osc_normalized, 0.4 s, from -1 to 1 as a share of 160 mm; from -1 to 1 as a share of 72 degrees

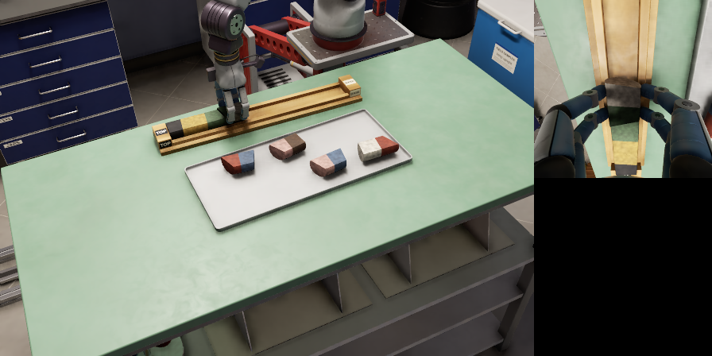R 559 -451 47, 0 0 -100, 100 -5 0, 42, tips 18 -28 146, 18 30 146, -18 30 146, -18 -28 146. Camera 1713 -820 945, -68 26 -69, 40 91 -4

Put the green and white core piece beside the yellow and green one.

[0.001, -0.007, -0.036, 0.000, 0.000, 0.000, 0.31, 0.000, -0.092, 0.025, 0.000, 0.134, 0.038, 0.000, 0.132, 0.038, 0.000, -0.130, 0.038]
